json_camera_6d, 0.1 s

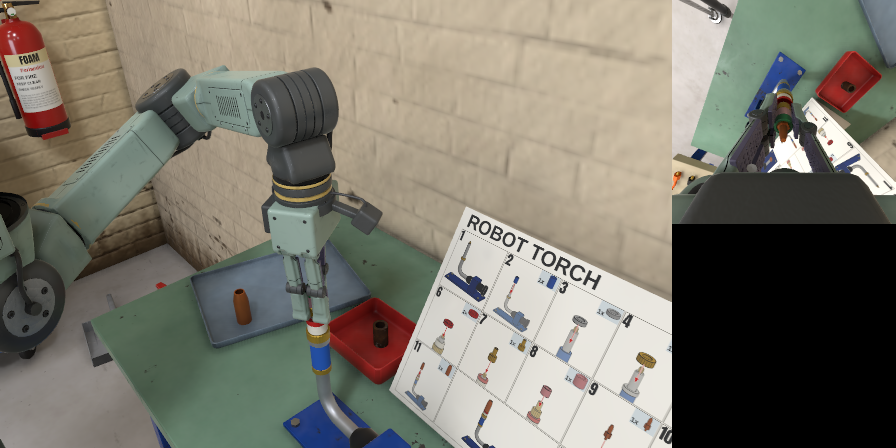R -25 93 704, 7 86 51, 33 -50 80, 17. Base. Camera 673, -7 -86 -51
{"arm": {"position": [-0.025, 0.093, 0.704], "rotation": [-0.943, -0.114, 0.314, 0.327, -0.503, 0.800], "gripper": 0.017}, "base": [0.000, 0.000, 0.000]}

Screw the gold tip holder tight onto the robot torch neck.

{"arm": {"position": [-0.025, 0.093, 0.704], "rotation": [-0.679, -0.336, 0.653, 0.731, -0.390, 0.560], "gripper": 0.009}, "base": [0.000, 0.000, 0.000]}
